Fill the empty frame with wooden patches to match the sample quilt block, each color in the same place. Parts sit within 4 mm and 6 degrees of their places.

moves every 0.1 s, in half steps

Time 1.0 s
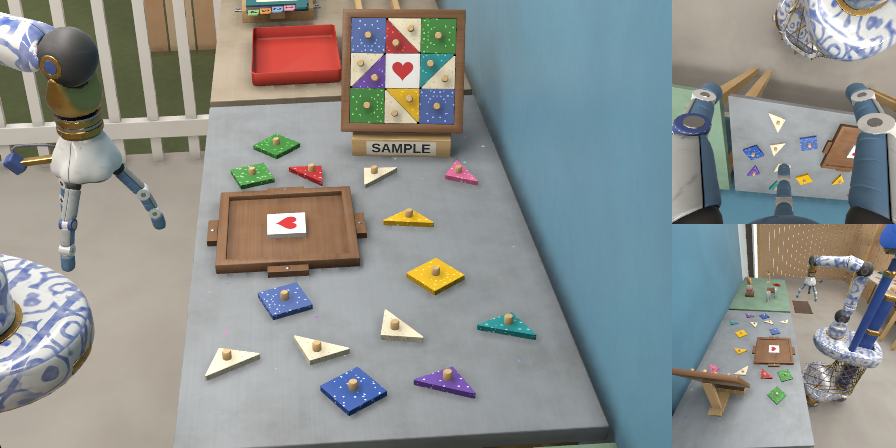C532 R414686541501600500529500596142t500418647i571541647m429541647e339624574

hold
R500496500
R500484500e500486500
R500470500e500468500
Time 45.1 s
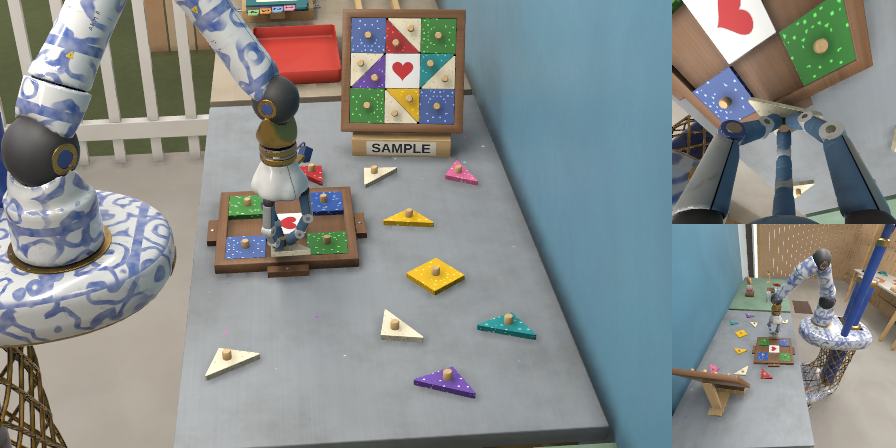C532 R471733608500600499555499416007t500489646i510505646m489506646e419608618

R484518564502510500500
R490522539502506500500
R496516517
R499508504
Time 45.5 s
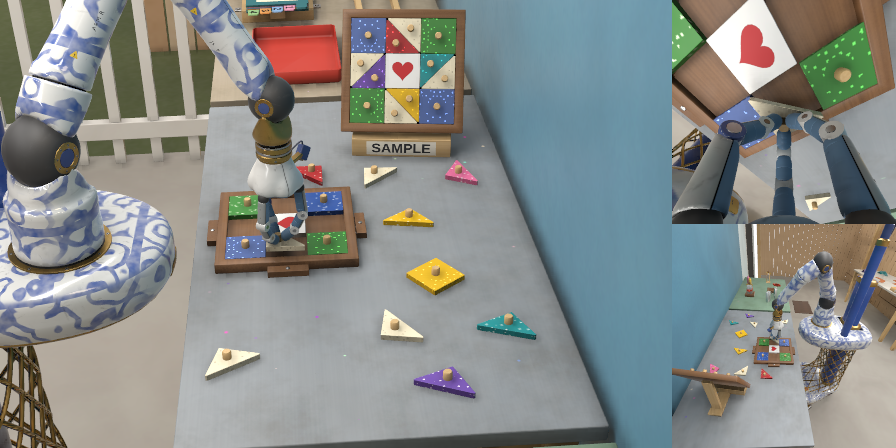C532 R469737615500600500551500414007t500489646i510505646m489506646e418610623

R500502500
hold
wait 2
R500504498
R501508496500498498500
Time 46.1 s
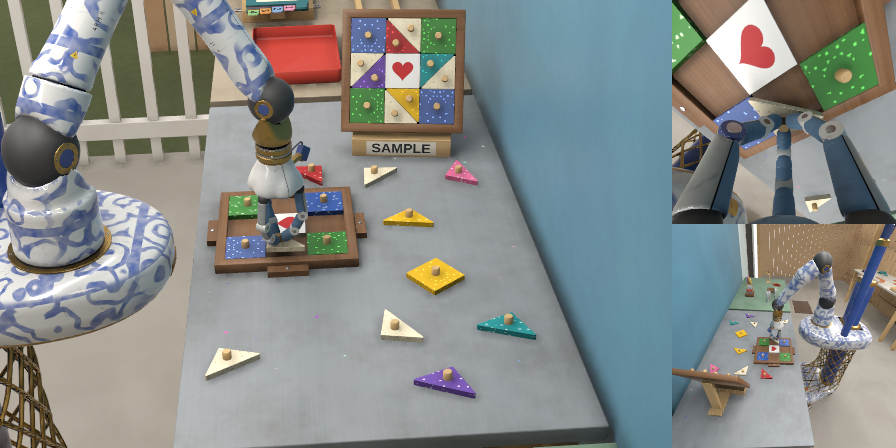C532 R469737615500600500552500414007t500489646i510505646m489506646e419611623

R499512496
R497514497t500515492i481490488m519488487
R497514497t500505497i493496496m507496496
R497512497t500499500i501500500m499500500
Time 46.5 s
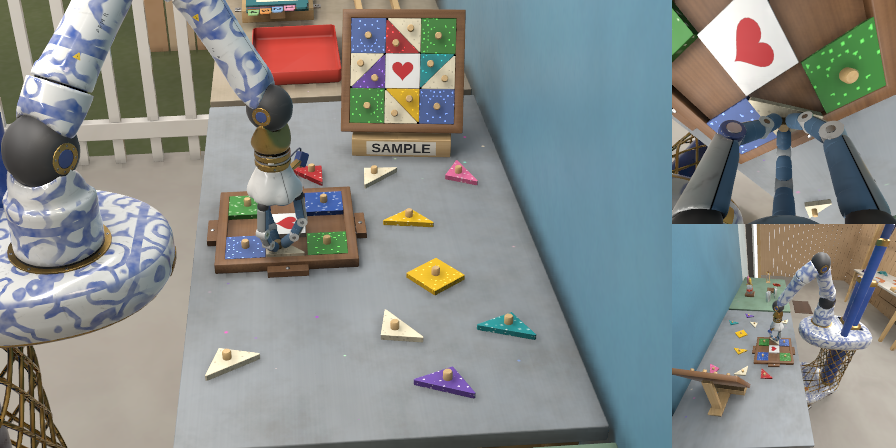C532 R469740614501600500552500415008t500488646i510505646m489506646e421612623

R499506498t500499500i501501500m499501500
Rt500499500i501501500m499501500
Rt500498500i502501500m498501500
Rt500496500i505503500m496502500
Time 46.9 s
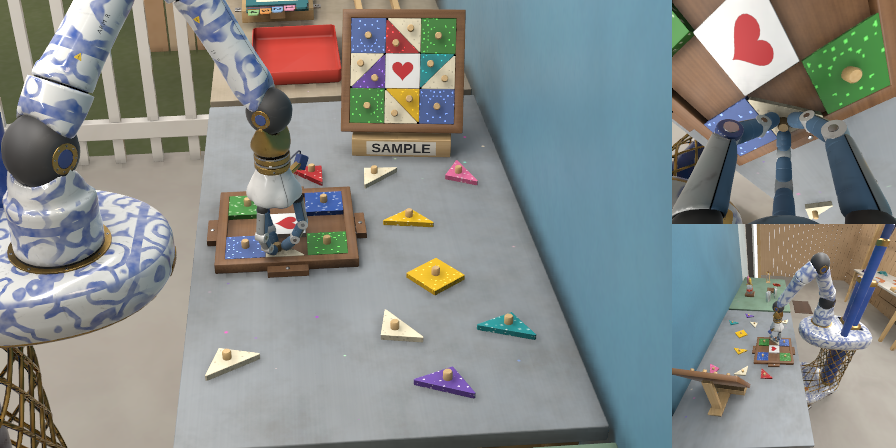C532 R469741614501600500552500415014t500485647i512506646m487508646e421612623

Rt500495500i505504500m496503500
R500498500t500497500i504503500m497502500
R500486500
R500474498
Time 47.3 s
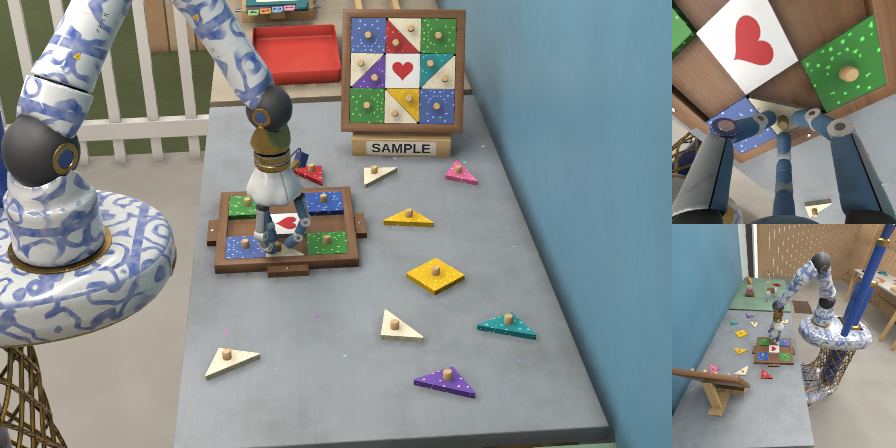C532 R469739614501600500552500415022t500481647i517510646m483510646e420611623

R509468490
R520468476
R540480454
R560492434
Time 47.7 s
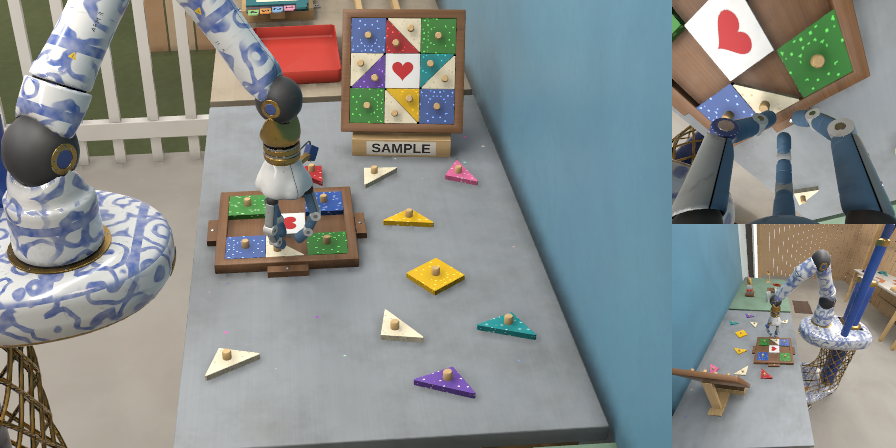C532 R475734607501600500552500415023t500481647i517510646m483510646e420609619

R576500418e563528480
R585500408e570534474
R589500400e575538465
R589500398500502500500
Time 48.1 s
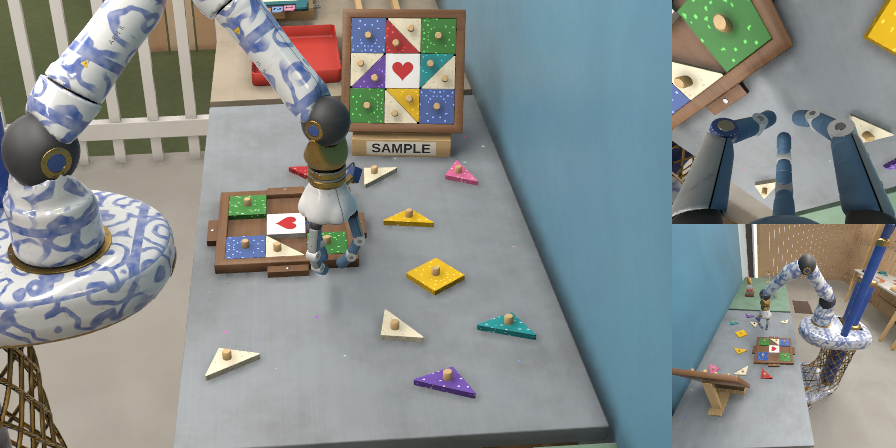C532 R493734587500600500552501415023t500481647i517510646m483510646e435616614

R588498402
R588498404
R577500412
R566502426
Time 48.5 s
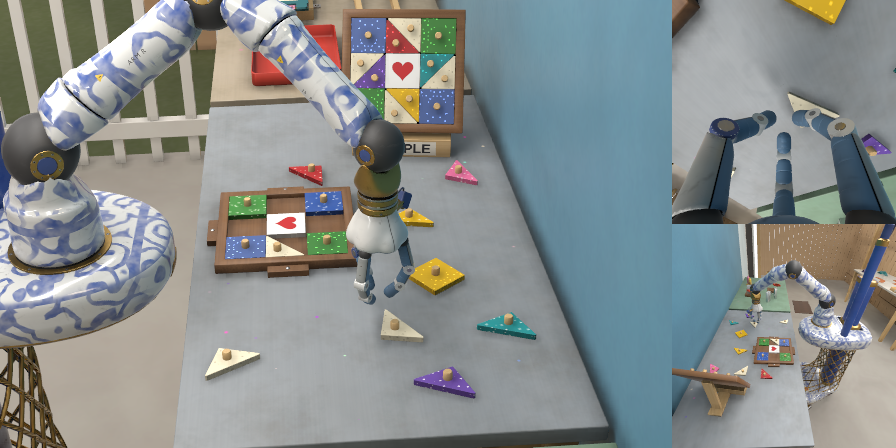C532 R511734567499600500552501414023t500481647i517510646m483510646e450627602

R548508448
R531514466
R514512487
R502506499
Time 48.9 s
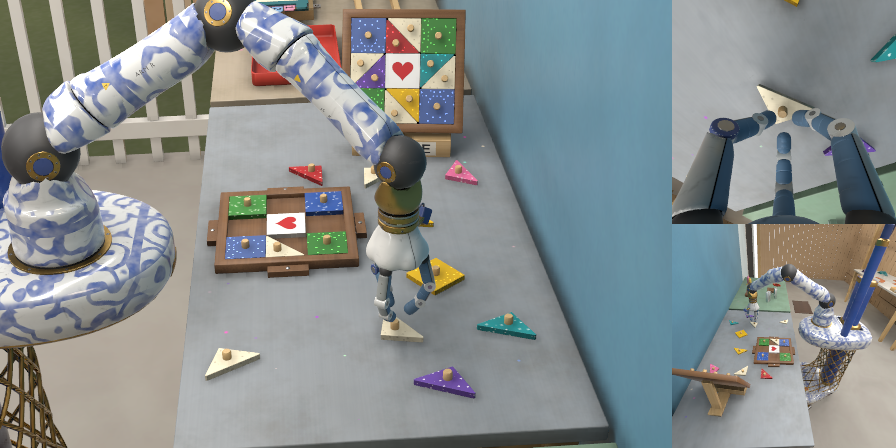C532 R517736561499600500552501414023t500481647i517510646m483510646e456633597

R500502500
hold
hold
hold
R500518502
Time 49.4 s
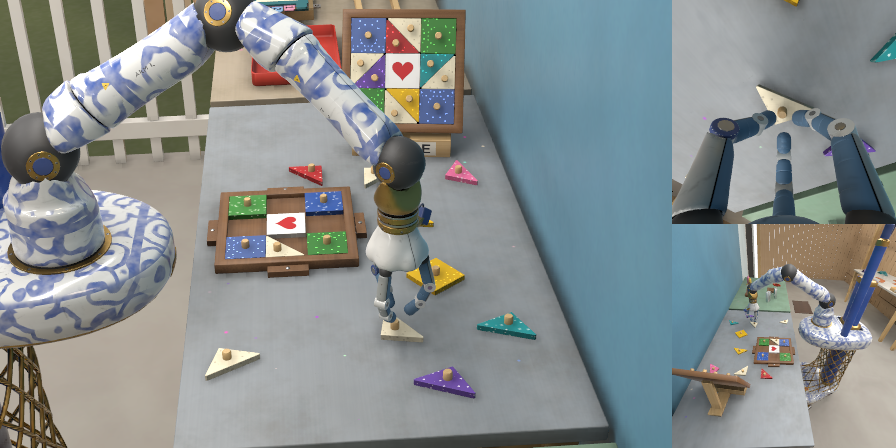C532 R517737561500600500552500414023t500481647i517510646m483510646e456633597

R497534503t500503500i498499500m502499500
R498534501t500505500i496498500m504498500
R500524500t500505500
R500514500t500505500i496498500m504498500
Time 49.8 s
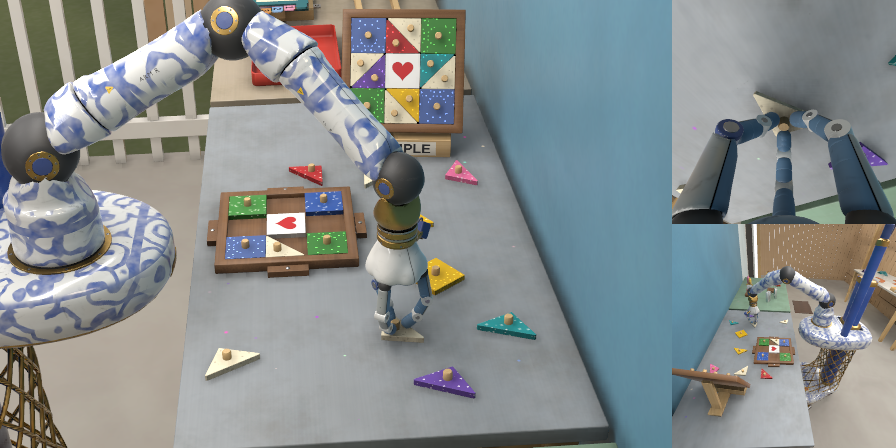C532 R517743561500600500552500414015t500486647i514508647m486508646e458636596

Rt500505500i496497500m504497500
Rt500501500i496498500m504498500
Rt500499500i496497500m499500500
Rt500508496i491495495m509494495
Rt500517491i482490488m519489488
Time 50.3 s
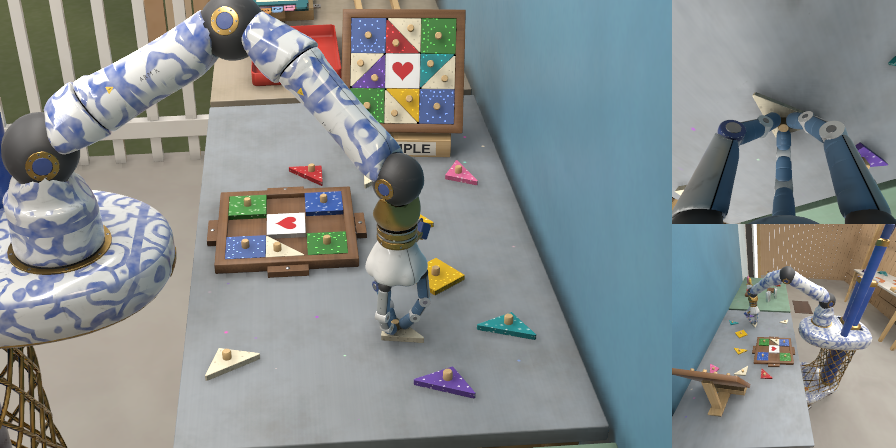C532 R517743561500600500552500414010t500488647i510506647m488507647e458636596

Rt500523486i476486481m527485480
Rt500522487
Rm525486481
Rt500520488m525486482
R500500500
hold
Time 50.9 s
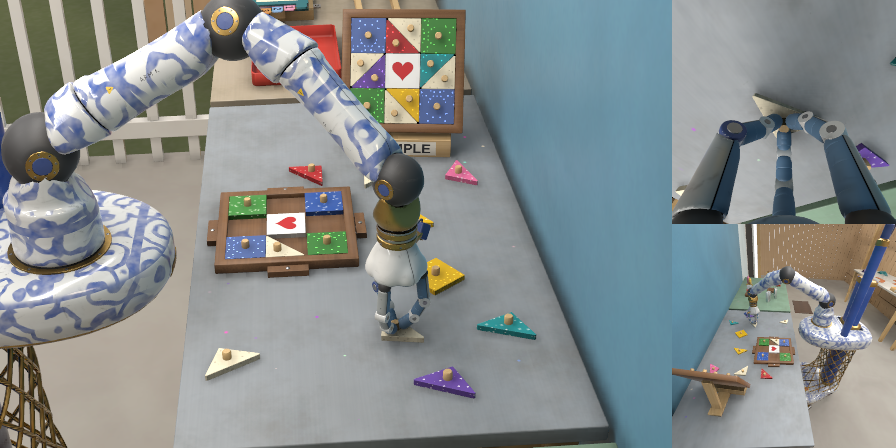C532 R516744561500600500552500414007t500489646i510506646m489507646e458636596

R500498500
R500486500
R500472502500498500500
R497460512500492500500e484478515
